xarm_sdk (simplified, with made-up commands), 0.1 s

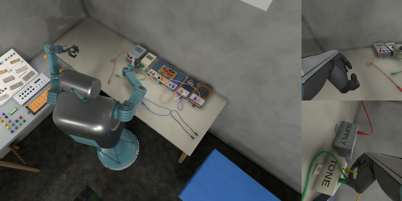R 680 -151 81, 50 -71 -50, 86 49 16, 0, tips 16 37 107, 19 56 109, 7 45 63. L 519 350 262, -1 -50 -87, -100 2 0, 9, tips 17 -30 106, 18 -65 108, 6 -43 74. Base. Camera -353 -542 1527, 42 13 -90, 24 -97 -3
right.set_servo_cartesian([679.7, -151.1, 81.4, 162.2, 58.6, 104.6])
right.set_gripper_position(0)
right.move_thumb(16.0, 36.6, 106.8)
right.move_index(18.5, 56.2, 108.7)
right.move_middle(6.8, 44.7, 63.3)
left.set_servo_cartesian([519.2, 350.3, 262.5, -179.8, -30.0, -91.1])
left.set_gripper_position(83)
left.move_thumb(17.4, -29.5, 106.3)
left.move_index(17.5, -64.6, 107.6)
left.move_middle(6.5, -43.2, 73.7)
base.move(0.0, 0.0, 0.0)

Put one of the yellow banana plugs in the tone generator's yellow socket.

right.set_servo_cartesian([678.5, -147.0, 73.3, 162.2, 58.4, 104.7])
right.move_thumb(21.7, 64.6, 85.6)
right.move_index(24.8, 30.4, 86.5)
right.move_middle(6.8, 44.7, 62.3)
left.set_servo_cartesian([519.5, 350.6, 262.2, -179.9, -30.0, -91.1])
left.move_thumb(16.6, -29.4, 106.2)
left.move_index(17.4, -64.7, 107.5)
left.move_middle(6.5, -43.2, 73.9)
base.move(0.0, -0.1, 0.0)
